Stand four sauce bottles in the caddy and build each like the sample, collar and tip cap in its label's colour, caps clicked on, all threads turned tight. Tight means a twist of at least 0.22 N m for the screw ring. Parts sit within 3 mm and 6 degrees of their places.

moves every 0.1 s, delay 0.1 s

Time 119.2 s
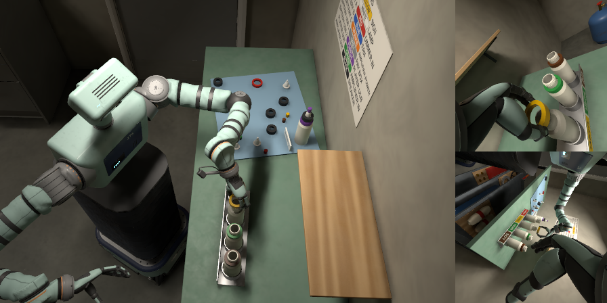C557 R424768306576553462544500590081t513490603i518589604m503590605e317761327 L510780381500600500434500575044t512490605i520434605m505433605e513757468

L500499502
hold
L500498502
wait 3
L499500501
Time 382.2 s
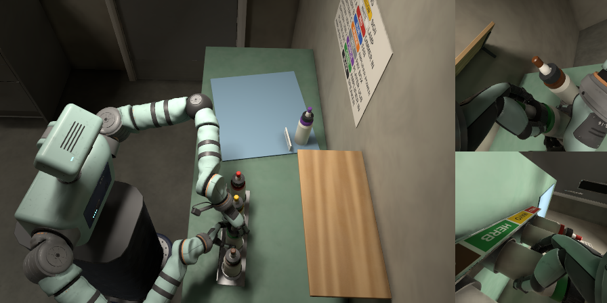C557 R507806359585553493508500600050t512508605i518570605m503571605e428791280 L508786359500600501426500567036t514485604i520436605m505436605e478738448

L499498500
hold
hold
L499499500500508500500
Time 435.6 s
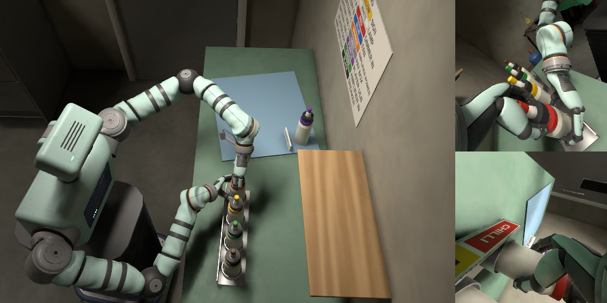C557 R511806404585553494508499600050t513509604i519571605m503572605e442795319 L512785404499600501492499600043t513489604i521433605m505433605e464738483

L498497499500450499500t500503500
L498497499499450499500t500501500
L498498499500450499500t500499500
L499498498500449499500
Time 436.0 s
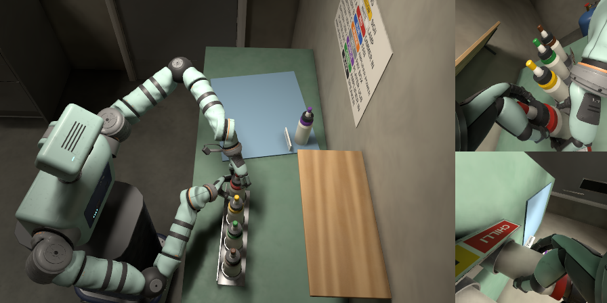C557 R511806404585553493508499600050t513509604i519571605m503572605e443795319 L512785404499600501425498567050t513493604i521430605m505430605e461729484

L499498498500449499500i499500500
L499498499501449499500e515480465
L499497499501449499500
L499497499501449499500
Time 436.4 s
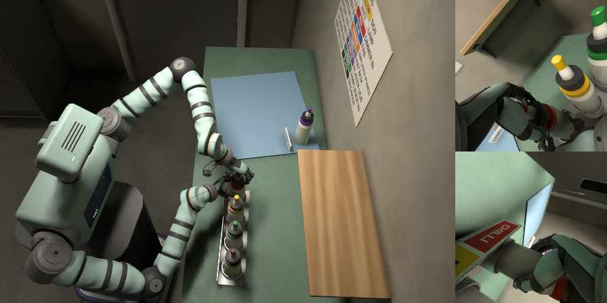C557 R511806404585553493508499600050t513509604i519571605m503572605e443795319 L512785404499600499401499485049t513492604i520430605m505430605e466721470

L499498499502453499500
L499497499502471499500
L498497499501490500500
L498498500501498500500
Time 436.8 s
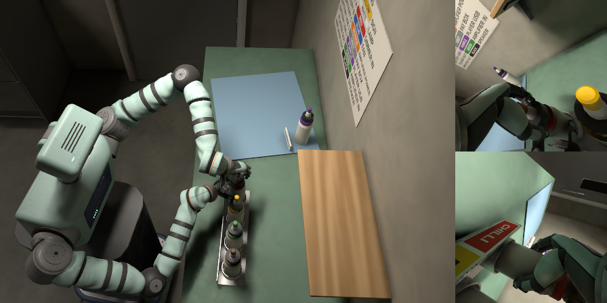C557 R511806404585553494508499600050t513509604i519571605m503572605e443795319 L512785404499600500417499444049t513492604i520430605m505430605e469715458

Rt504536490i498475495
hold
Lt500497500i500503500m500503500
L499499500t500495500i500505500m500505500
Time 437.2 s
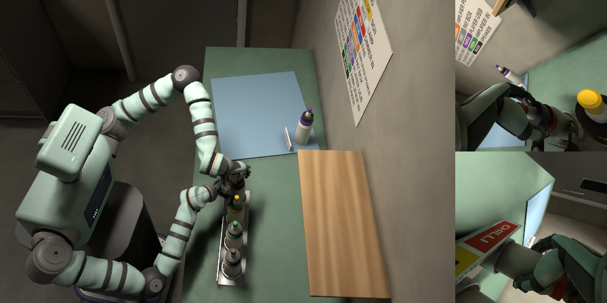C557 R511806404585553493508500600050t514509604i517571605m503571605e443795319 L512785404500600500418500443048t513491604i520430605m505430605e469715457

Lt500495500i500505500m500505500
Lt500495500i500505500m500505500
Lt500501500i500505500m500505500
Li501500500m500505500
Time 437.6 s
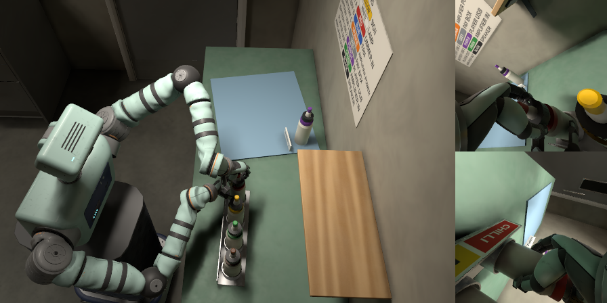C557 R511806404585553493508500600050t514509604i517571605m503571605e443795319 L512785404500600500417500444040t513489605i520436605m505436606e469715457

L499499499500503500500t500494499i500501500m500502499
L499499499499522500500t501482497i499505499m500505498
L499499500499541500500t501478496i499508498m500507497
L498499501500549500500t501479496i499510498m500509497e490523545
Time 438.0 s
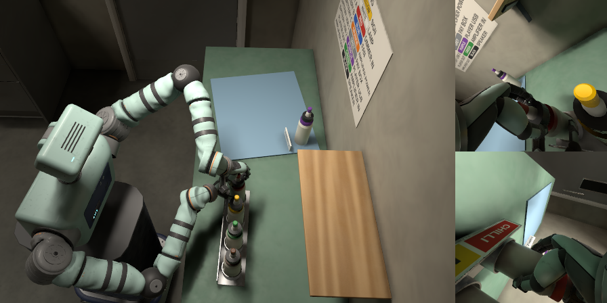C557 R511806404585553494508499600050t514509604i517571605m503571605e443795319 L512785404499600500407499464038t514487604i520436605m505437605e468720466

L498499501500551500500t501478495i499511498m500510497
L499499500499552500500t501475494i499512498m500512497
Rt502536490i499476496m502486497 L499499500499552500500
L499499500499551500500
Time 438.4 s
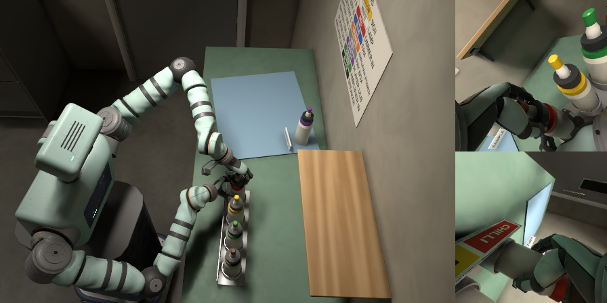C557 R511806404585553493508500600050t514509604i517571605m503571605e442794319 L512785404499600501408498540036t514486604i520436605m505437605e462728482

L500499500499551500500
L500499500499552500500
L500499500499551500500
L499499499499551500500e516518485
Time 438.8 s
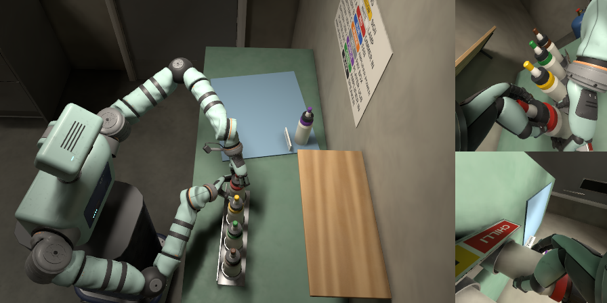C557 R511806404585553493508500600050t513509604i517571605m504571605e442795319 L512785404500600501463498593036t514485604i520436605m505437605e463736484

L499499499499548500500
L498498499499530500500
hold
Lt500477494
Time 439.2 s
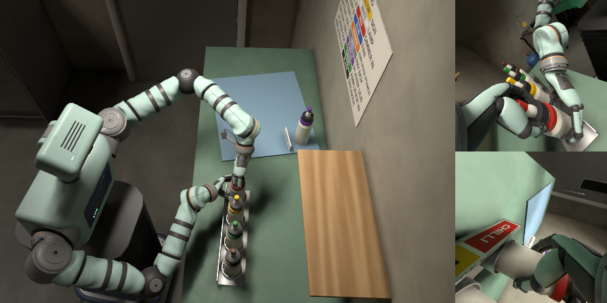C557 R511806404585553493508500600050t513509604i517571605m504572605e442794319 L512785404500600500517500598036t514485604i520436605m505437605e468740479

hold
Lt500482496i499510498m500509497
L499498498500501501500t500494499i500503499m500503499
Lt500501500i500499500m500499500
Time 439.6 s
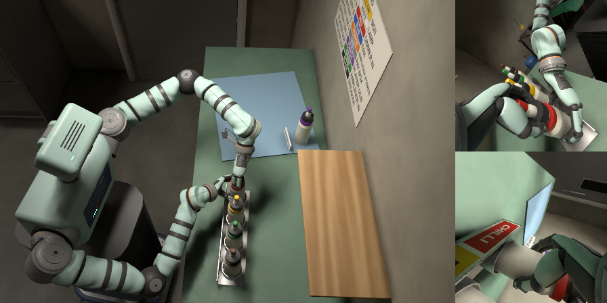C557 R511806404585553493508500600050t513509604i517571605m504571605e442794319 L512785404500600500517500598037t514485604i521436605m505436605e468741478

Lt500501500i500499500m500499500
L498498500500496500500t500501500i500498500m500498500
L498499500501477500500t500502500i500498500m500498500
L499499499501458500500t500506500i500494500m500495500
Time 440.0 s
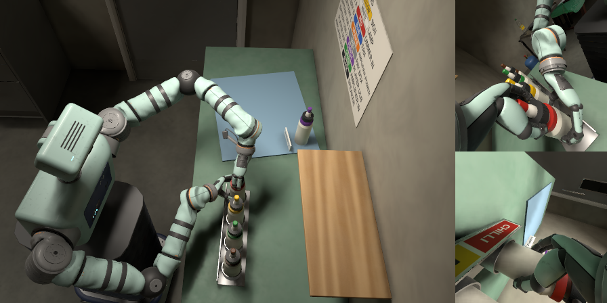C557 R511806404585553493508500600050t513509604i517571605m504571605e442794319 L512785404499600500510500599041t514488604i521433605m504434605e466739481

L498497499500450499500t500504500i499495500
L498497499500448499500i499498500m501497500
L498498499500448499500t499500500
L498498498500448499500
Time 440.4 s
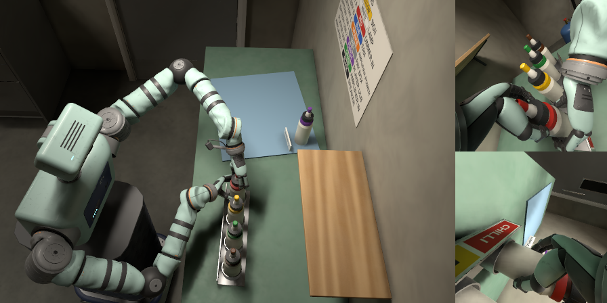C557 R511806404585553493508500600050t513509604i517571605m504571605e442794319 L512785404498600501439498579049t513492604i520429605m505430605e461730484

L499497498500448499500e507480481
L500497498500448499500
L499497499501448499500
Rt501536490i500476496m500486497 L499498499501448499500
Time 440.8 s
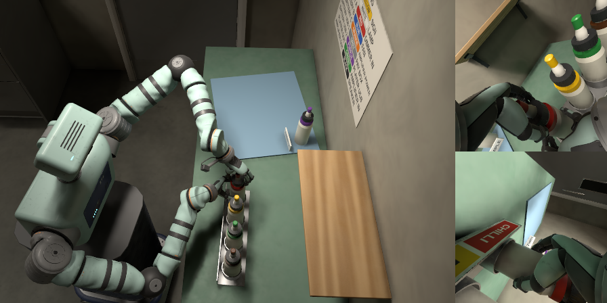C557 R511806404585553493508500600050t513509604i517571605m504571605e442794319 L512785404498600500401498512049t513491604i520430605m505430605e465722474

L499498499501447499500
L499498499502451499500
L499497498502470499500
L498497499502490499500
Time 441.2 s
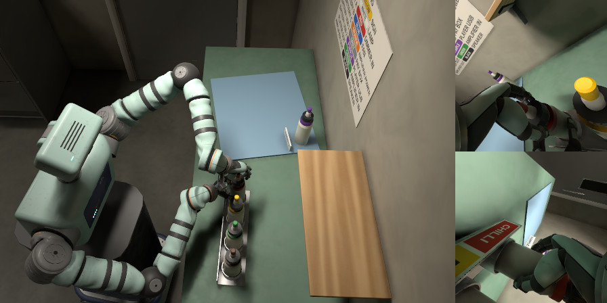C557 R511806404585553493508499600050t513509604i517571605m503571605e442794319 L512785404499600499418499443049t513491604i520430605m505430605e469714456

L498497500
hold
hold
hold
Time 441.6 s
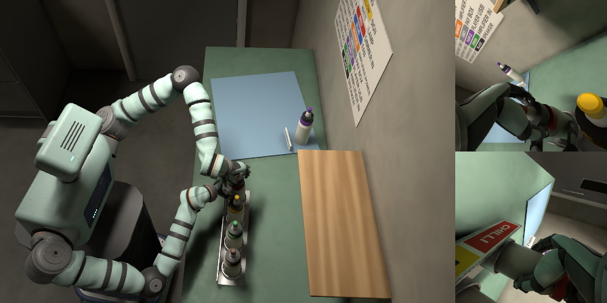C557 R511806404585553493508500600050t512509604i517571605m503571605e442794319 L512785404500600500420500440049t513491604i520430605m505430605e469714455

L498499500t500495500i500505500m500505500
hold
Lt500495500i500505500m500505500
L498499500t500496500i500505500m500505500
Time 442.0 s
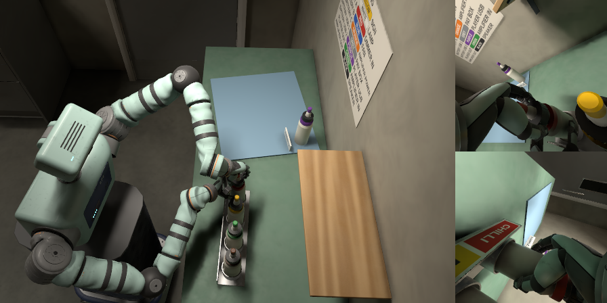C557 R511806404585553493508499600050t512509604i517571605m503572605e442794319 L512785404500600500420500440042t513488605i520434605m505434605e469714455

Lt500501500i500505500m500501500
L498498499500503500500t500496500i500501500m500502499
L499499499499521500500t501485498i499505499m500506498
L499499500499538500500t502475494i499510498m500511497
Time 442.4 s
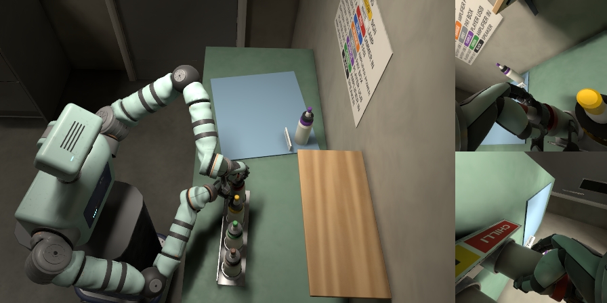C557 R511806404585553494508499600050t513509604i517571605m503571605e442794319 L512785404499600500409499459038t513486605i520436605m505436605e468716460

L498498501500535499500t502474493i499512498m500512497
L498498501500524499500t501474493i499514497m499514496
L499498499500519500500
L499498498500517500500m500514496
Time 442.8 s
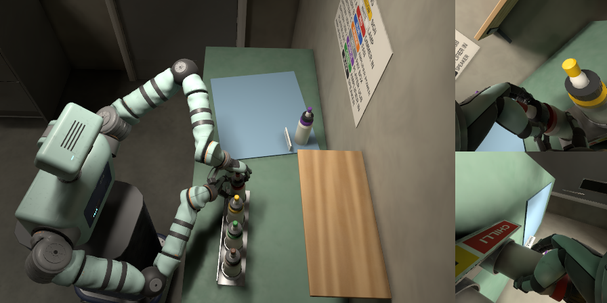C557 R511806404585553493508500600050t512509604i517571605m503572605e442794319 L512785404500600501400500495036t514485605i520436605m504436605e466721471

L499499499499517500500e495506513
L499499500499519500500
L498499500500531500500
L498499500500544501500
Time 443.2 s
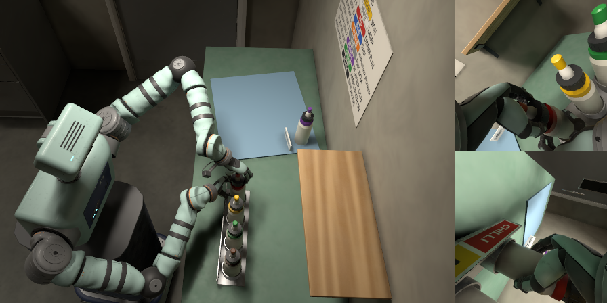C557 R511806404585553493508499600050t512509604i517571605m503571605e442794319 L511785404500600501407499536036t513485605i520436605m505436605e463725479

Rt503536490 L499499500500550501500
L499499500499551500500
L499499499499551500500
L499499499500551500500
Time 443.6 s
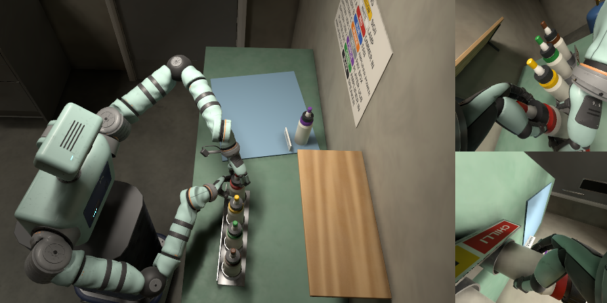C557 R511806404585553493508500600050t513509604i517571605m503572605e442794319 L512785405500600501459499591036t513485605i520436605m505436605e461732485

L499499499500551501500
L499499498499548501500
L498499498499530501500
hold
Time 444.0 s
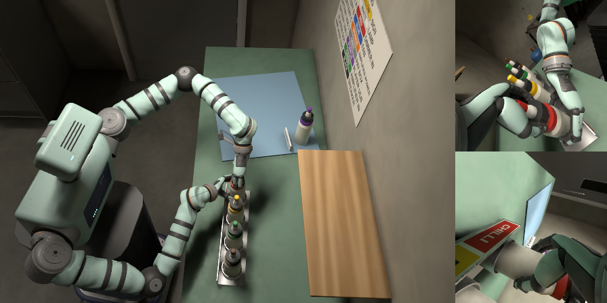C557 R511806404585553493508500600050t512509604i517571605m503572605e442794319 L512785404500600500512500599036t513485605i520436605m505436605e467740480

hold
L498498499500500500500
Lt500480495i499510498m500510497
L499498499t500493499i500503499m500504499
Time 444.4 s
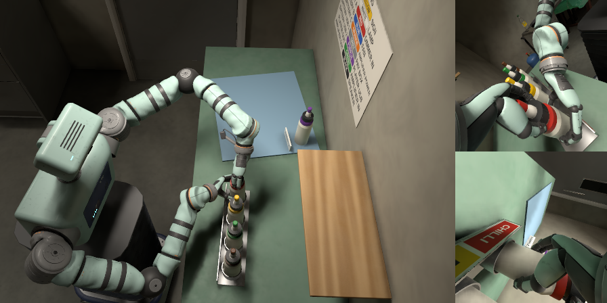C557 R511806404585553493508500600050t512509604i517571605m503572605e442794319 L512785404500600500513500599036t513485605i520436605m505436605e467740479

L498498499t500501500i500499500m500499500
Lt500501500m500499500
L498498500500497500500t500501500i500498500m500498500
L498498500500479500500t500502500i500498500m500498500
L499498499501459500500t500506500i500494500m500494500e486481514
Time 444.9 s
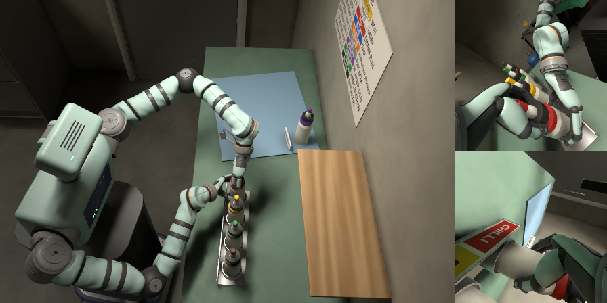C557 R511806404585553493508500600050t512509604i517571605m503572605e442794319 L512785404500600500506500600041t513488605i521434605m505434605e465739482

L498498500500451500500t500505500
L498497499500450499500t500503500i499497500m500497500
L498497498500450499500t499500500i499500500m501500500
L498498498499449499500t500499500m500501500
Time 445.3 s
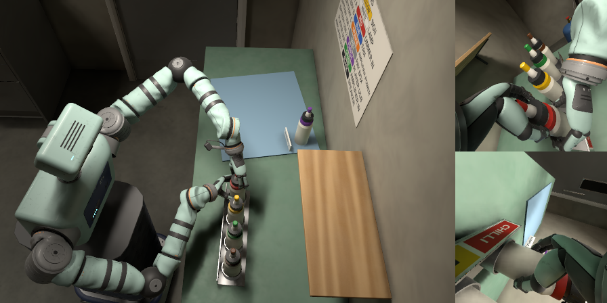C557 R511806404585553493508500600050t513509604i517571605m503572605e442794319 L511785404499600501431499572051t513492605i520429605m505429605e460728484

L499498498500449499500
L500498499500449499500
L499498499500449499500e515480462
L499497499501449499500
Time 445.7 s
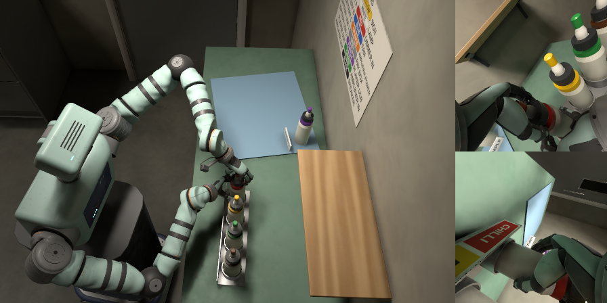C557 R511806404585553493508500600050t512509604i517571605m503572605e442794319 L511786404499600499401499512049t513492605i520430605m505430605e464721474

Rt504536490m501485496 L499497499502449499500
L499497499502453499500
L499497499501471499500
L499497499501489499500
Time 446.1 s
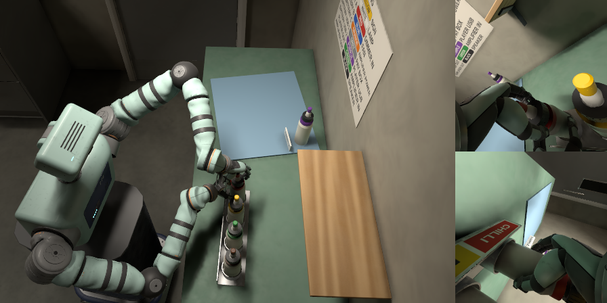C557 R511806404585553494508499600050t513509604i517571605m503571605e442794319 L512785404500600499418499443049t513492605i520430605m505430605e468713457

L498498500
hold
Lt500498500i500503500m500503500
Lt500495500i500505500m500505500
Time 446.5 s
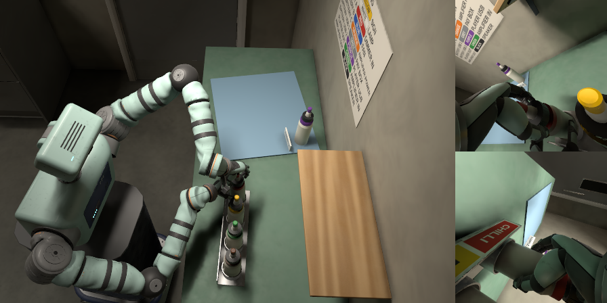C557 R511806404585553493508500600050t513509604i517571605m503571605e442794319 L511785404500600500419500441049t513492605i520430605m505430605e468713455

L499499498i500505500m500505500
Lt500496500i500505500m500505500
Lt500496500i500505500m500505500
Li500501500m500502500
